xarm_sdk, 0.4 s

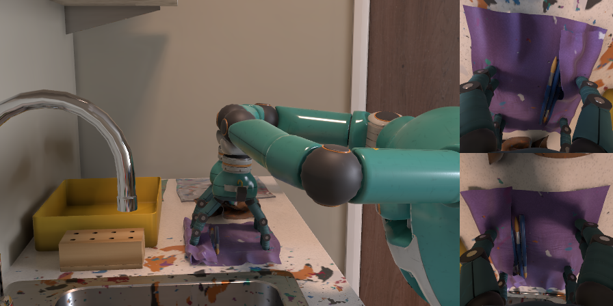R 511 -56 20, 6 1 -100, -100 -1 -6, 126, tips 0 -74 144, 12 69 147, -12 73 146. L 517 55 21, 8 0 -100, 100 0 8, 126, tips 0 75 144, 12 -71 146, -12 -71 146. Base. Camera 637 1159 412, -11 -98 -18, -99 11 -1
right.set_servo_cartesian([511.3, -56.4, 19.9, -176.5, 0.6, -89.7])
right.set_gripper_position(850)
right.move_thumb(0.0, -74.4, 144.0)
right.move_index(11.5, 69.0, 146.6)
right.move_middle(-11.5, 73.4, 146.0)
left.set_servo_cartesian([516.6, 55.3, 21.0, 175.3, -0.2, 89.9])
left.set_gripper_position(850)
left.move_thumb(0.0, 75.1, 144.3)
left.move_index(11.5, -71.0, 146.2)
left.move_middle(-11.5, -70.9, 145.9)
base.move(0.0, 0.0, 0.0)

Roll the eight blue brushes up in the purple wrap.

right.set_servo_cartesian([513.5, -55.8, 18.0, -177.0, 0.2, -89.7])
right.set_gripper_position(843)
right.move_thumb(0.0, -70.8, 145.8)
right.move_index(11.5, 70.4, 147.0)
right.move_middle(-11.5, 70.6, 146.5)
left.set_servo_cartesian([519.5, 55.3, 19.1, 175.4, -0.2, 89.9])
left.set_gripper_position(847)
left.move_thumb(0.0, 72.7, 146.1)
left.move_index(11.5, -72.8, 146.3)
left.move_middle(-11.5, -72.3, 146.9)
base.move(-0.1, 0.2, 0.0)
